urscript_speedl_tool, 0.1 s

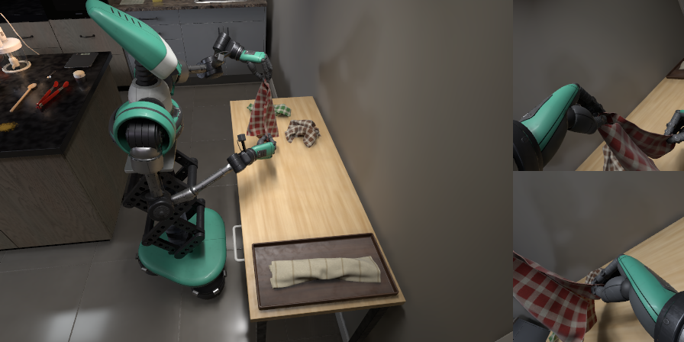R 51 826 1048, 12 14 98, 99 -2 -12, 0, tips 15 41 125, 21 50 125, 2 46 125, -13 47 122, -27 49 109. L 41 610 1144, 47 87 -13, -84 49 23, 0, tips 17 -38 124, 21 -52 126, 5 -49 126, -13 -47 122, -28 -49 109. Base. Camera 1863, 0 70 71, 100 0 0

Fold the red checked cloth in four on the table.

speedl(in_tool([0.032, 0.021, -0.092, -0.04, -0.33, -0.09]), a=5) # right
rq_move(255) # right
set_thumb([0.000, 0.000, 0.000]) # right
set_index([0.000, 0.000, 0.000]) # right
set_middle([0.000, 0.000, 0.000]) # right
set_ring([0.000, 0.000, 0.000]) # right
set_little([0.000, 0.000, 0.000]) # right
speedl(in_tool([0.000, 0.010, 0.014, -0.05, 0.29, 0.47]), a=5) # left
rq_move(255) # left
set_thumb([0.000, 0.000, 0.000]) # left
set_index([0.000, 0.000, 0.000]) # left
set_middle([0.000, 0.000, 0.000]) # left
set_ring([0.000, 0.000, 0.000]) # left
set_little([0.000, 0.000, 0.000]) # left
set_base([0.000, 0.000, 0.00])
